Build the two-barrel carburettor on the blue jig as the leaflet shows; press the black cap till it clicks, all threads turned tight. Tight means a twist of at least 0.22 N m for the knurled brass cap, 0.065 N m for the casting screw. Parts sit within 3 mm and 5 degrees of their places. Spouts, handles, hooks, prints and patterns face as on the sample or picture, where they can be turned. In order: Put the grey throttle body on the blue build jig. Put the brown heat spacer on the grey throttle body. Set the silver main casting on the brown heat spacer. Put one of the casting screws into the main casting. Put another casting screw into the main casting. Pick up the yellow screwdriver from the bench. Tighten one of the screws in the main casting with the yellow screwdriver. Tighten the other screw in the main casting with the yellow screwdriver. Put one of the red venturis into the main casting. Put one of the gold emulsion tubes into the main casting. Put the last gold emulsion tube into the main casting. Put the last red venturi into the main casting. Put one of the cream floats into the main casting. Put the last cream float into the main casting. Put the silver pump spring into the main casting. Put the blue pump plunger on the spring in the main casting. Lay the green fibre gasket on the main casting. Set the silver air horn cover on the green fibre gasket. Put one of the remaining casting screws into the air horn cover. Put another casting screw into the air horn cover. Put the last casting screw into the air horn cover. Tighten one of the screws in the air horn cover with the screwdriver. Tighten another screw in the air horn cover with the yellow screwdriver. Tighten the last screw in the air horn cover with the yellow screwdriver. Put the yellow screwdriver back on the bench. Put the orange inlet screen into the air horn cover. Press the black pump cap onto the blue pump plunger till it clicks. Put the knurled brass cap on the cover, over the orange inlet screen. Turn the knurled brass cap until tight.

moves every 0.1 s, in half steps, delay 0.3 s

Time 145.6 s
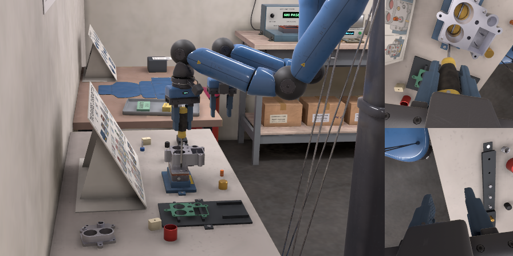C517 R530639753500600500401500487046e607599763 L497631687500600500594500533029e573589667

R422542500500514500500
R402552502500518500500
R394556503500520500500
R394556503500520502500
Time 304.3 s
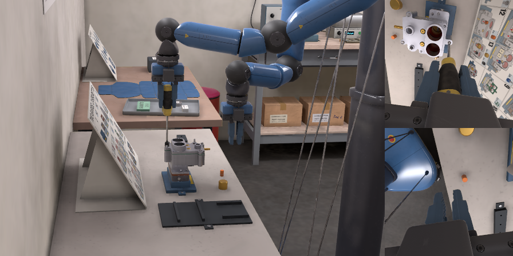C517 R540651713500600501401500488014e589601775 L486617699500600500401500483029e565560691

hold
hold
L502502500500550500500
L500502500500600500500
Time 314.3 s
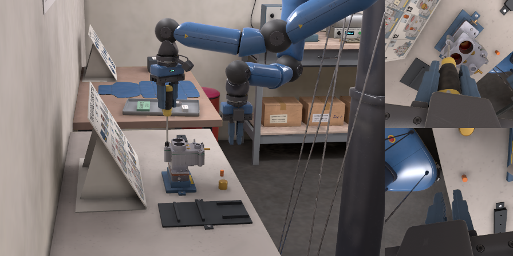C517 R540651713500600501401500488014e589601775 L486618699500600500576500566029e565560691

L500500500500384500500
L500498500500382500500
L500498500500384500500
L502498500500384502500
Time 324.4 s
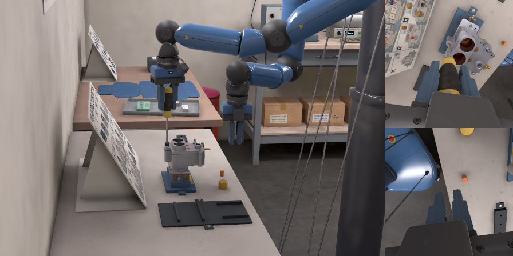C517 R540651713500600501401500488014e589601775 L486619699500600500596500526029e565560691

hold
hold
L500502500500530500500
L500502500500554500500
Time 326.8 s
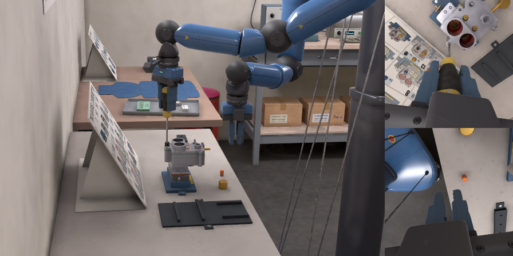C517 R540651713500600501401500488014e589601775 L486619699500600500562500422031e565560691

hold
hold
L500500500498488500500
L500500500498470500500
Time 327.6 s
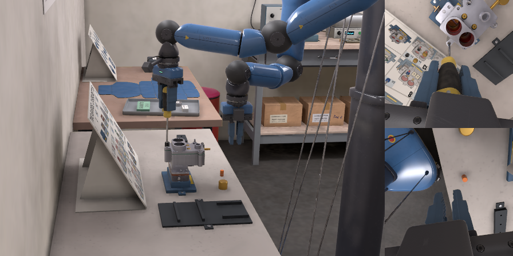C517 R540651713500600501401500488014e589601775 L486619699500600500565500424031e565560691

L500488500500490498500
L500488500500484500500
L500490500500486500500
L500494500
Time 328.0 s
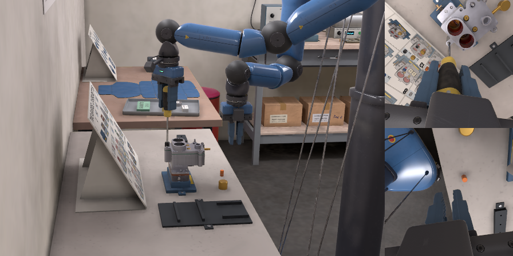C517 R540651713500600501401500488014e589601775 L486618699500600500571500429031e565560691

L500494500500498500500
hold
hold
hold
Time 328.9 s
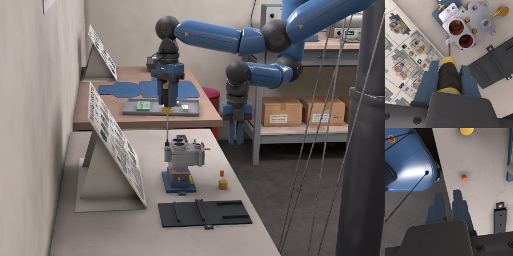C517 R540651713500600501401500488014e589601775 L486614699500600500575500434031e565560691

L500492500
hold
L500498500
hold
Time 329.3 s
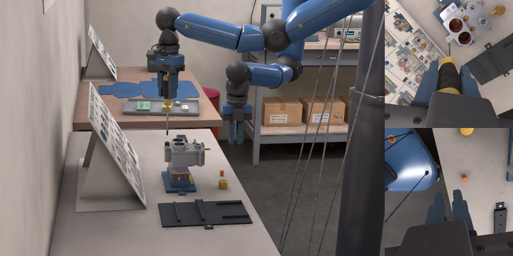C517 R540651713500600501401500488014e589601775 L486609699500600500575500434031e565560691

hold
B496501500
B485504500
B472506500
B468506500
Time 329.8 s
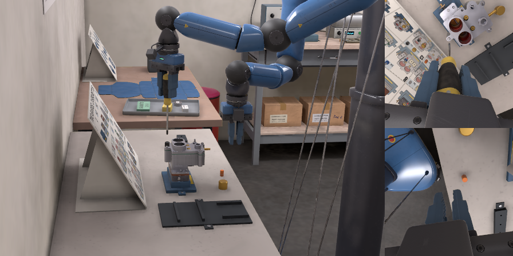C517 R540651713500600501401500488014e590601775 L486609699500600500575500434031e565559691

B475505500
hold
hold
R481508493
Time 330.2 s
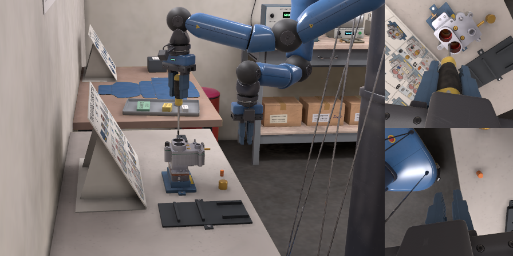C517 R553650717499600501401500488014e602601778 L499608702500600500575500434031e577559694

hold
hold
hold
hold
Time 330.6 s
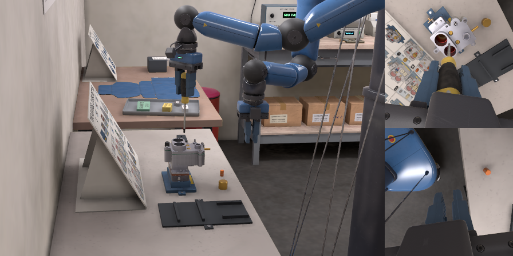C517 R551651716500600501401500488014e602601778 L496610701501600500575499434031e577559694

hold
hold
hold
L495506495500476498500
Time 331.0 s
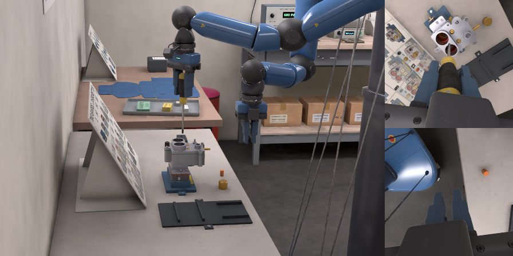C517 R553650717499600500401499488014e602601778 L499608702500600500575500434031e577559694

L504504493500446500500
L514500493500422500500
L518498492500404500500
L516500492500396502500
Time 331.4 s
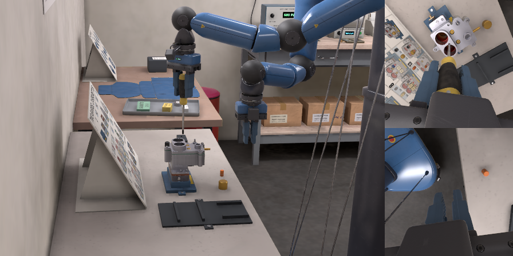C517 R551651716500600501401500488014e602601778 L498610701500600500587500450031e577560694

L510504492500394500500
L506506491500394498500
L506504491500392498500
L508502492500392500500
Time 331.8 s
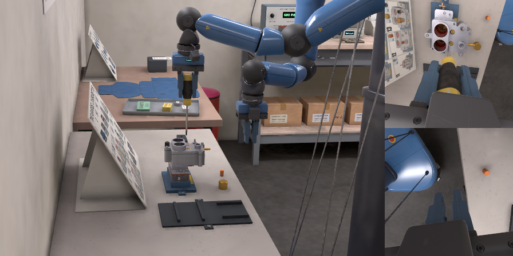C517 R552650716500600501401500488014e602601778 L502610700500600500597500524031e580564692

L510502492500392500500
L512502493500392500500
L512500493500394500500
L510502494500394500500
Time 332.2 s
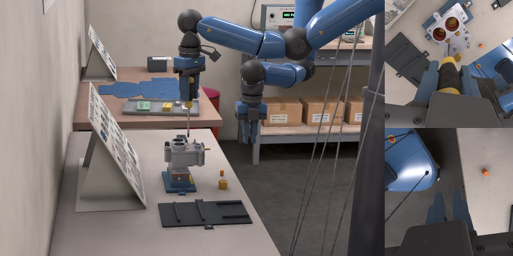C517 R552651716500600501401500488014e602601778 L503611698500600500549500587031e581566691

L508504494500392500500
L508504492500392500500
L508502492500394500500
L510502494500394500500
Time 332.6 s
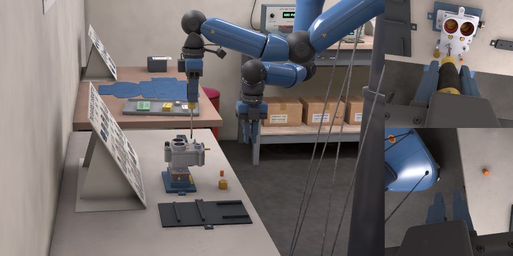C517 R552651716500600501401500488014e602601778 L505612696500600500470500595031e583568691

L510500494500392500500
L510502492500392500500
L510502492500392500500
L508502492500392500500
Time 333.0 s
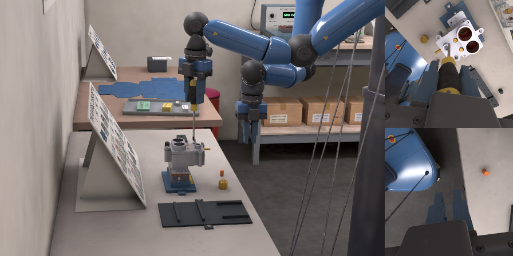C517 R552651716500600501401500488014e602601778 L507612695500600500415500553031e585570690

L511504490500392500500
L511504490500394500500
L510502492500396500500
L510502492500408500500
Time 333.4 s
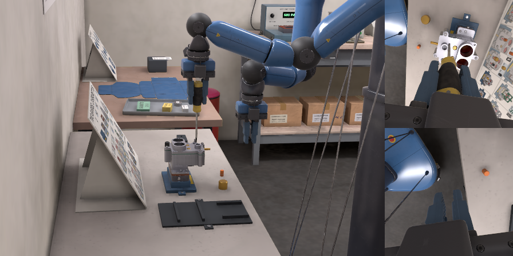C517 R552651716500600501401500488014e602601778 L509613693500600500407500464031e587573689

L510502494500426500500
L507502496500448500500
L505500497500468500500
L503500497500478500500
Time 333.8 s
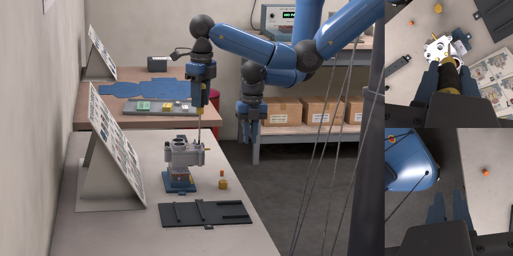C517 R552651716500600501401500488014e602601778 L511614691500600500451500413031e589574688

L502500499500484500500
L502498500500492500500
hold
hold
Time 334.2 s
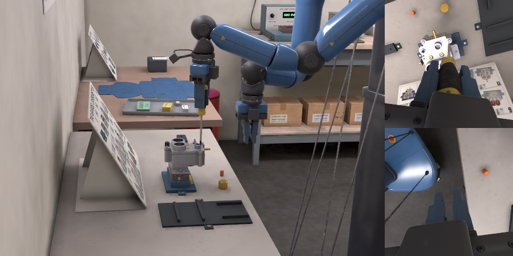C517 R552651716500600501401500488014e602601778 L512614690500600500469500405031e589575688

L500500500
L500502500
L500512500
L502522500
L502520500
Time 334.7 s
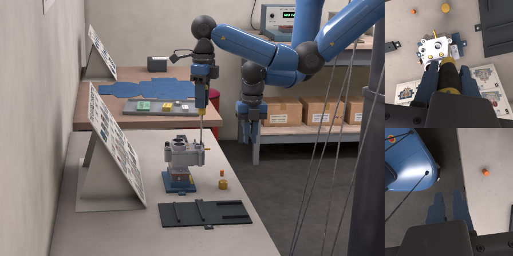C517 R552651716500600501401500488014e602601778 L512614690500600500470500405031e589575688

L500514500
hold
L502502500
hold
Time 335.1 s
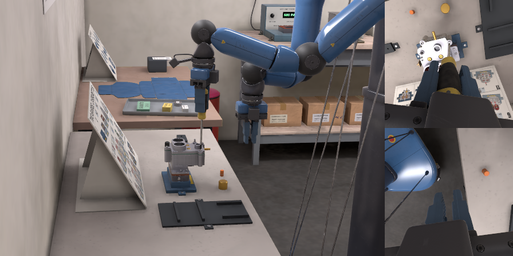C517 R552651716500600501401500488014e602601778 L512618690500600500470500405031e590576688

hold
L500502500500546500500
L500502500500594500500
L500502500500610500500
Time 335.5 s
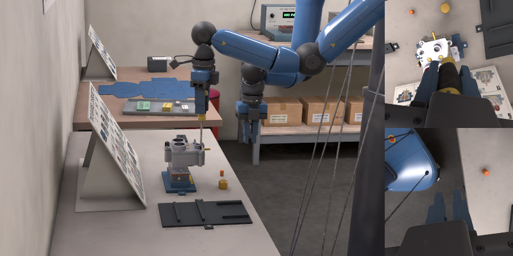C517 R552651716500600501401500488014e602601778 L512618690500600500470500405031e590576688

L500502500500610500500
L500502500500610500500
L500502500500610500500
L500502500500610500500
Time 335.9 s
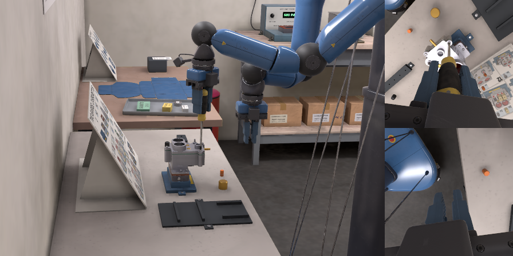C517 R552651716500600501401500488014e602601778 L512618690499600500418500443031e590576688

L500502500500612500500
L500502500500612500500
L500502500500610500500
L500502500500610500500
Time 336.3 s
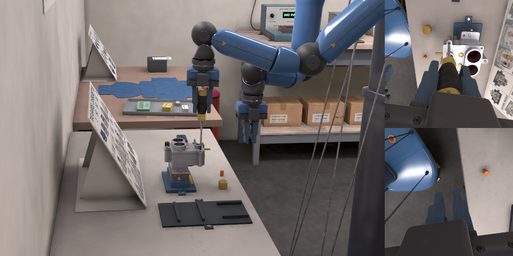C517 R552651716500600501401500488014e602601778 L512618690500600500403500523031e590576688

L500502500500610500500
L500502500500610500500
L500502500500612500500
L500502500500612500500
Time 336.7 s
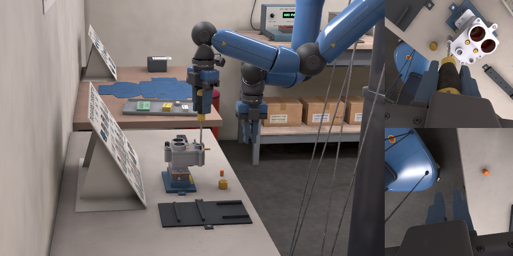C517 R552651716500600501401500488014e602601778 L512618690500600500451500587031e590576688

L500502500500610500500
L500502500500610500500
L500502500500612500500
L500502500500612500500
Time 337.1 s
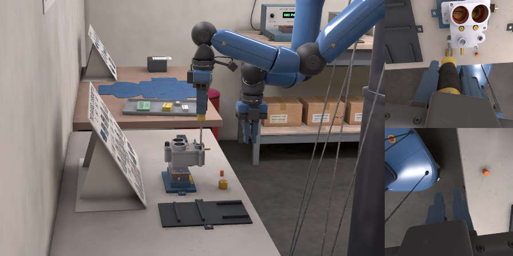C517 R552651716500600501401500488014e602601778 L512618690500600500523500597031e590576688

L500502500498612500500
L500502500498610500500
L500502500500610500500
L500502500500610500500
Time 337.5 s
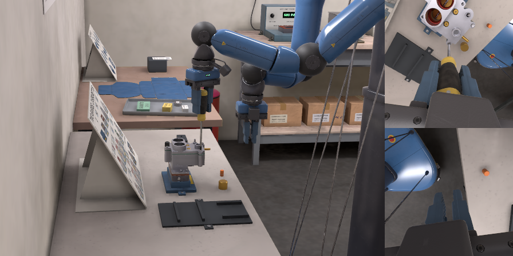C517 R552651716500600501401500488014e602601778 L512619690500600500592500539031e590576688

L500502500500612500500
L500502500500612500500
L500502500500608500500
L500502500500596500500
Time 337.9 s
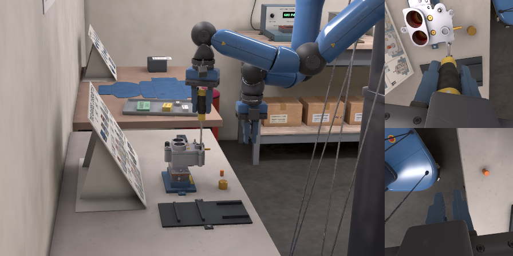C517 R552651716500600501401500488014e602601778 L512619690500600500591500458031e590576688

L500502500500578500500
L500502500500546500500
hold
hold
